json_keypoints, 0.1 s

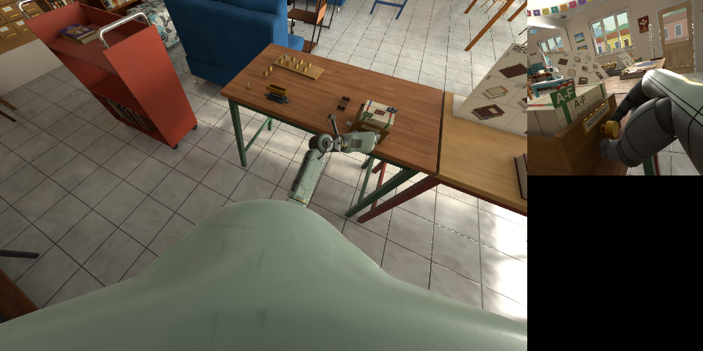R 623 -445 45, 62 -57 -54, -45 -82 36, 17, tips 20 31 149, 20 82 150, 8 52 89, -13 48 79. Base. Camera 96 0 631, 49 0 -87, 0 -100 0
{"arm": {"points": [548.7, -376.8, 110.7, 630.8, -429.9, 38.8, 614.2, -460.6, 52.2], "thumb": [19.8, 30.5, 148.6], "index": [20.0, 82.0, 149.7], "middle": [8.1, 52.1, 89.1], "ring": [-13.4, 48.2, 79.5]}, "base": [0.0, 0.0, 0.000]}

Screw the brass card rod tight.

{"arm": {"points": [557.2, -362.4, 102.4, 631.2, -431.4, 35.2, 616.6, -458.1, 57.0], "thumb": [20.0, 30.6, 148.6], "index": [19.7, 81.5, 149.6], "middle": [8.1, 52.6, 89.6], "ring": [-13.4, 48.2, 79.3]}, "base": [-0.2, 0.0, 0.000]}
